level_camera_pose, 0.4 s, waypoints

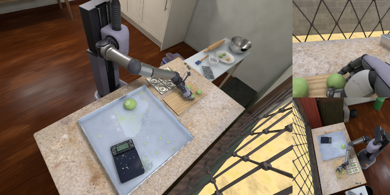R 419 829 633, 74 66 10, 13 0 -99, 17, tips 12 18 105, 13 60 105, 5 36 60, -8 34 53. Base. Camera 863, 8 81 58, 99 -10 0
R605707408574566510513500401017t500500500i500500500m500500500r500500500 B500500500

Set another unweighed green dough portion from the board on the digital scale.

R605697408574566510513500401014t500502499i500497499m500501499
